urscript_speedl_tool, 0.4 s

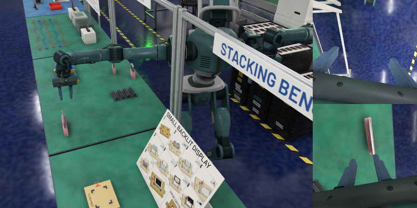R -451 777 1242, -7 100 -2, -92 -7 -39, 36. L 494 649 1191, 0 100 0, 99 0 13, 110. Base. Camera 960, 0 55 83, 100 0 0

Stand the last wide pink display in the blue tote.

speedl(in_tool([0.000, 0.000, 0.000, 0.00, 0.00, 0.00]), a=5) # right
rq_move(171) # right
speedl(in_tool([0.000, 0.000, 0.000, 0.00, 0.00, 0.00]), a=5) # left
rq_move(0) # left
set_base([0.013, 0.004, 0.012])
